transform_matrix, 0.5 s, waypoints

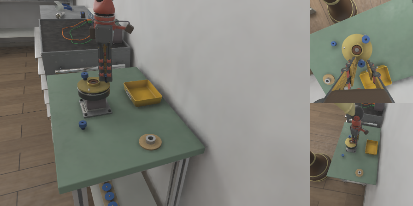R 675 254 141, 0 0 -100, 11 99 0, 33. Camera 662 -508 507, 22 81 -54, 97 -21 9
matrix: -0.994 0.107 -0.004 0.675 0.107 0.994 -0.003 0.254 0.004 -0.003 -1.000 0.141; gripper: 0.033

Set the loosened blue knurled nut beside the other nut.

matrix: -0.358 0.934 -0.003 0.675 0.934 0.358 0.002 0.255 0.003 -0.002 -1.000 0.141
